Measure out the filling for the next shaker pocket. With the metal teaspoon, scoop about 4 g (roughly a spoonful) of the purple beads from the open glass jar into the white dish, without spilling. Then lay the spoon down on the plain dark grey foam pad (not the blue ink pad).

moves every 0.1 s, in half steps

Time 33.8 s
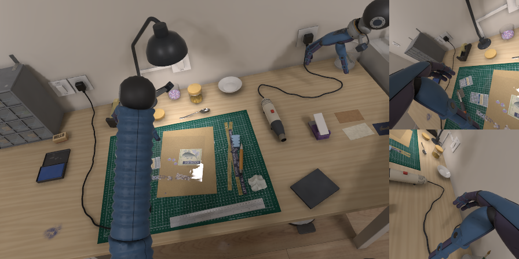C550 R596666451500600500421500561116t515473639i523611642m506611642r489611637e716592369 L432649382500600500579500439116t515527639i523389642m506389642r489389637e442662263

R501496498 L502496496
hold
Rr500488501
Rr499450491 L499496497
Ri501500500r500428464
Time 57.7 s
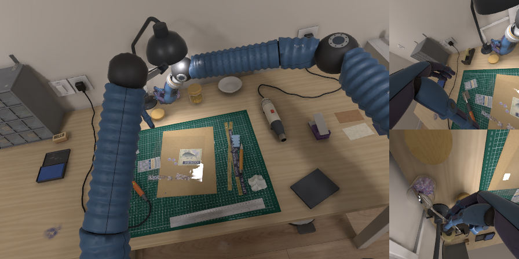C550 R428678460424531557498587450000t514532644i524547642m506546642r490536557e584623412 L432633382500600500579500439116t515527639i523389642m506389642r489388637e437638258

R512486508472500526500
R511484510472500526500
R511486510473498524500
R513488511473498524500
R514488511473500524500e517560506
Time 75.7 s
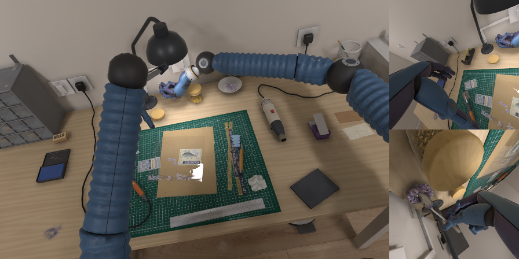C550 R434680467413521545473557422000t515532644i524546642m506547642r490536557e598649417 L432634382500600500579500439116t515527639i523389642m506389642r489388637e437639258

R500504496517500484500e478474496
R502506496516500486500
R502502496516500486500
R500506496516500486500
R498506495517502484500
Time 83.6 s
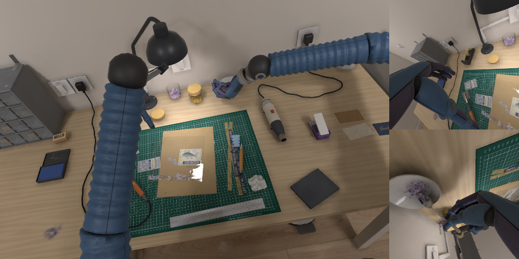C550 R491683465430523568472579445000t515532644i524547642m507547642r490536557e651630417 L432634382500600500579500439116t515527639i523389642m506389642r489388637e437639258

R515480510486510529500
R515480510486512529500
R515482510486512529500
R516484512485512526500
R516482512485510526500t502511499
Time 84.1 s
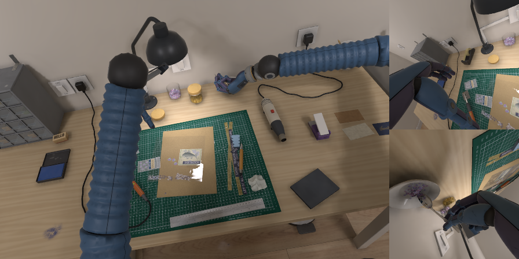C550 R496679470433514573446558439000t515532644i524546642m507547642r490536557e659634415 L432634382500600500579500439116t515527639i523389642m506389642r489388637e437639258

R516484512485512526500
R516484512483512525500
R515486510484510523500
R515488510486508520500
R511492505491506514500
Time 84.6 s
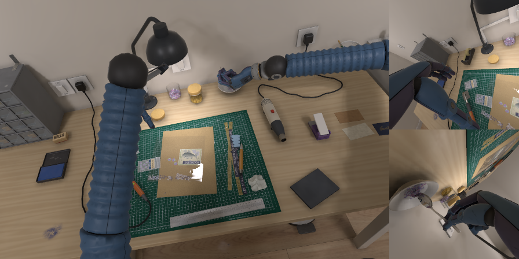C550 R500676474437511577430536438000t515532644i524547642m507547642r490536557e665638414 L432634382500600500579500439116t515527639i523389642m506389642r489388637e437639258

R506492501496504509500
R502494496497502505500
hold
hold
hold
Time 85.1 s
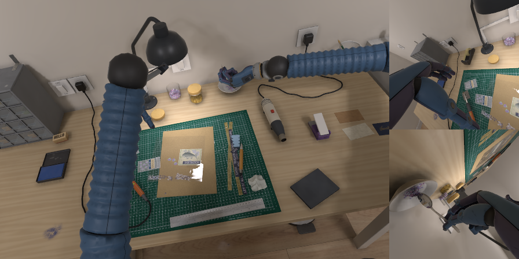C550 R501675475438511578427531438000t515532644i524547642m507547642r490536557e666640413 L432634382500600500579500439116t515527639i523389642m506389642r489388637e437639258

hold
hold
hold
hold
hold
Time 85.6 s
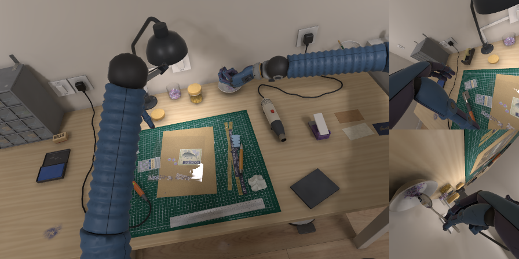C550 R501675475438511578427531439000t515532644i524547642m507547642r490536557e666640413 L432634382500600500579500439116t515527639i523389642m506389642r489388637e437639258

hold
R500488496
R501480494
R505470485499504497500
R510464471495512496500
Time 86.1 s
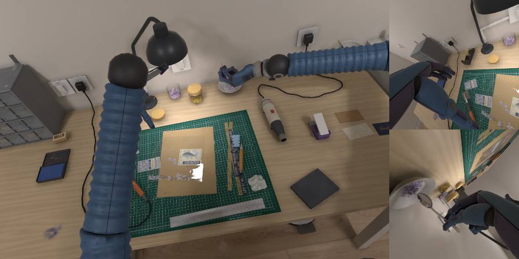C550 R501673474439511578427531439000t515532644i524547642m507547642r490536557e666640413 L432634382500600500579500439116t515527639i523389642m506389642r489388637e437639258

R516466454491520491500
R522470442489526490500
R525472434488530488500
R529474432488534488500
R530474430488534488500
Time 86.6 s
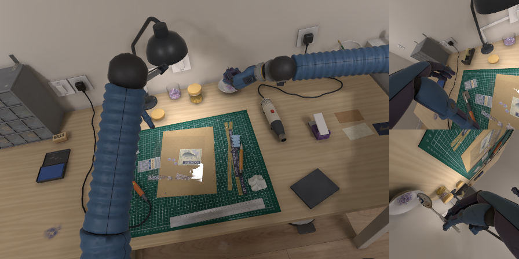C550 R509666460461524589417534455000t515532644i524547642m507547642r490536557e669642412 L432634382500600500579500439116t515527639i523389642m506389642r489388637e437639258

R530478430486534487500e479488507
R527480431486534487500e468486511
R527480431486534487500e461484512
R527488431485534486500
R526488433486534487500
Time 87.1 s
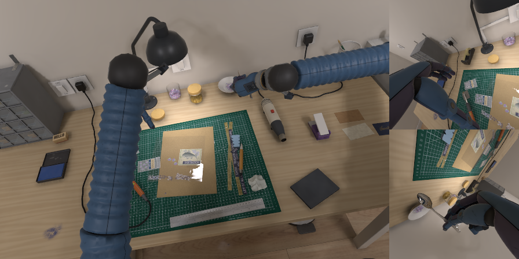C550 R518663443492538592411539477000t515532644i524547642m507547642r490536557e662638414 L432634382500600500579500439116t515527639i523389642m506389642r489388637e437639258

R529498432486534487500
R526500433485534486500
R526498433485534486500
R526498433487534485500
R527500435487534485500e439486510
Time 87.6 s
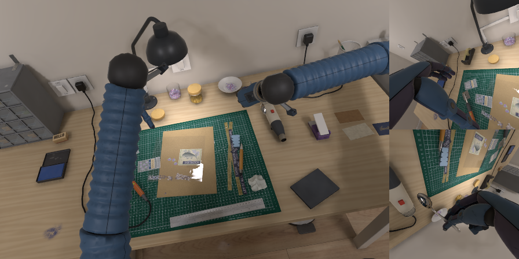C550 R526664427522547585412547496000t515532644i524547642m507547642r490536557e649636417 L432634382500600500579500439116t515527639i523389642m506389642r489388637e437639258

R527500435485534486500
R527500435485534486500
R527502435485534486500
R529502436485534486500e449492504
R529502436485534486500e457470501
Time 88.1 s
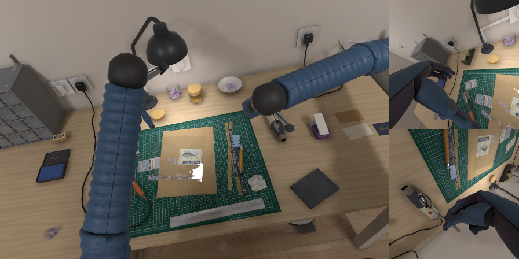C550 R537665408554553566421559518000t515533644i524547642m507547642r490536557e636634419 L432634382500600500579500439116t515527639i523389642m506389642r489388637e437639258

R529500436486534484500e462452499
R529500436485534486500e464442496
R529504436485534486500e472432493 Le504512511
R530508439485534486500e476434490
R529502441485534486500e480438490
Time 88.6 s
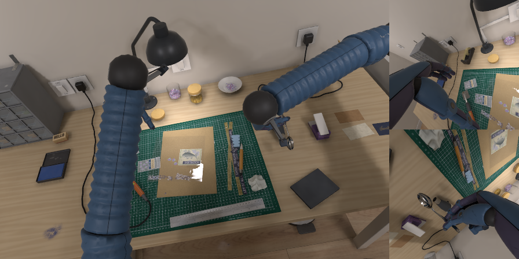C550 R546667391577551539437571531000t515533644i524547642m507547642r490536557e629617418 L432634382500600500579500439116t515527639i523389642m506389642r489388637e437639259

R532512438484534488500e480456490
R532522438486534489500e485458490
R532528440486534489500t500510499m499495498e485460490 Le501498503
R532532440486534487500e485460490
R532534438486534487500e488464492
